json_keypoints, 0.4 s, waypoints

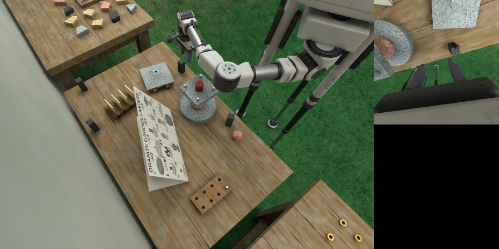R 218 -557 199, -1 0 -100, -55 -83 0, 55. Base. Camera 1000 -212 1042, -42 -18 -89, -40 92 0
{"arm": {"points": [218.8, -557.4, 319.4, 238.9, -526.1, 199.3, 197.5, -588.3, 199.5]}, "base": [0.0, 0.0, 0.000]}

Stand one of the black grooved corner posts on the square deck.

{"arm": {"points": [169.3, -601.4, 263.2, 195.5, -576.1, 142.9, 140.9, -627.2, 143.5]}, "base": [0.0, 0.1, 0.000]}
